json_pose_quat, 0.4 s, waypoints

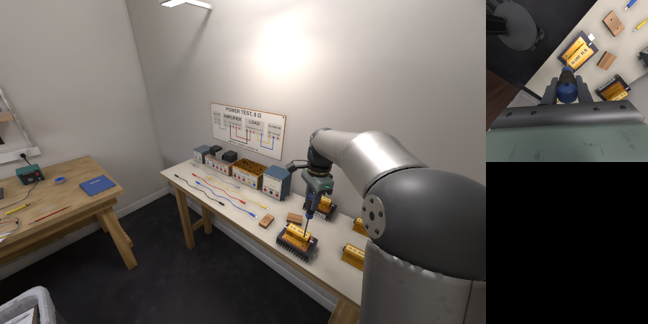R 530 0 269, 0 -2 -100, 96 29 0, 31. Base. Camera 22 163 684, 87 13 -47, 14 -99 0
{"arm": {"position": [0.530, 0.000, 0.269], "rotation": [0.006, 0.595, 0.804, -0.007], "gripper": 0.031}, "base": [0.000, 0.000, 0.000]}

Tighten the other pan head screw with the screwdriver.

{"arm": {"position": [0.546, 0.004, 0.275], "rotation": [0.001, 0.216, 0.976, -0.008], "gripper": 0.022}}
